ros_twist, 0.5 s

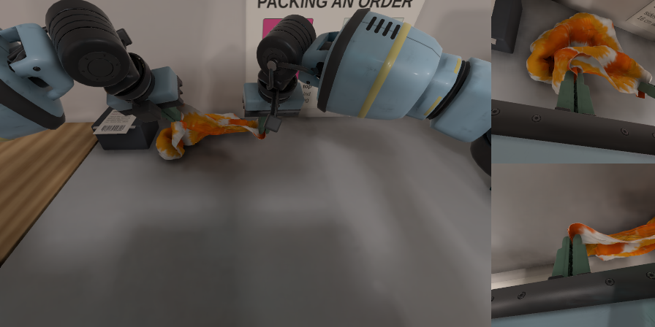R 684 -45 79, 38 8 -92, -13 99 4, 2. L 655 151 129, 60 -16 -79, -1 -98 19, 2. Base. Head 0 42. Camera 242 0 364, 74 0 -67, 0 -100 0

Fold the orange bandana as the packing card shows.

right_twist: {linear: {x: -0.041, y: -0.035, z: 0.143}, angular: {x: 0.18, y: -0.24, z: -0.15}}
right_gripper: {position: 0.003}
left_twist: {linear: {x: -0.023, y: 0.002, z: 0.107}, angular: {x: -0.05, y: -0.06, z: 0.02}}
left_gripper: {position: 0.001}
cmd_vel: {linear: {x: 0.000, y: 0.000}, angular: {z: 0.000}}
head: {pan: 0.00, tilt: 0.00}
